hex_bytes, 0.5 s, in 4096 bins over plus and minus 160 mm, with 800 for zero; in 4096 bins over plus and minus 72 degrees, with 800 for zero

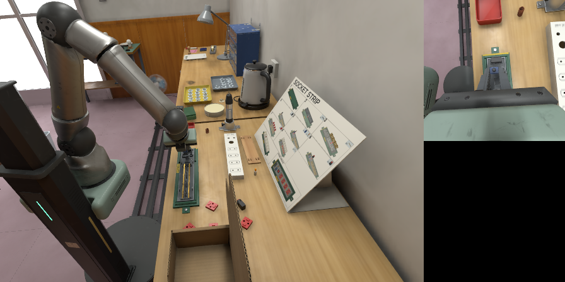R -138 509 674, -3 84 54, 100 0 6, 19. Base. Camera 575, -3 58 81, 100 6 0

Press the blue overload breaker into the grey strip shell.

7CE7EC895801828801EBA800800800
